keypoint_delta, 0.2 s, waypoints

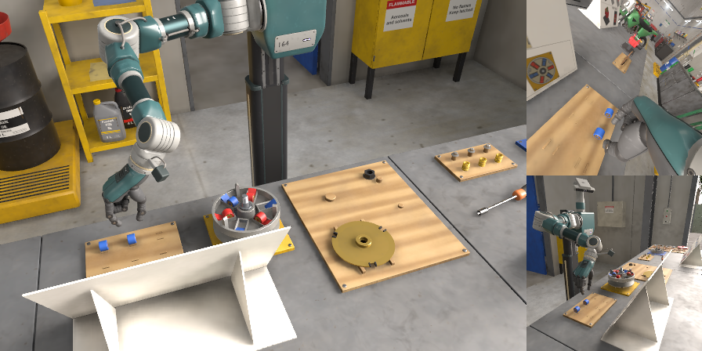R -332 726 776, 0 100 0, -94 0 -35, 18, tips 15 24 125, 15 70 126, 6 43 74, -10 40 66, -21 40 59. Base. Camera 1670, -2 62 79, 100 3 0

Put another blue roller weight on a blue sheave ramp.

R501504501499500498499500498t500500500i500499500m500500500r500500500l500500499 B500500500
